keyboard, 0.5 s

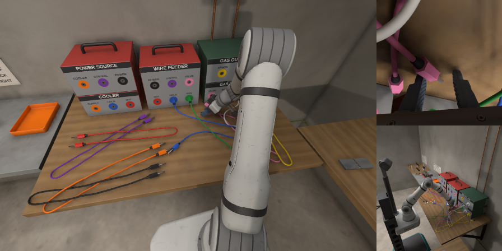R 88 607 671, -52 80 30, -51 -1 -86, 35. Base. Head -15 47. Camera 624, 0 73 69, 100 0 0

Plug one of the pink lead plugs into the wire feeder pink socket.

> d18 s10
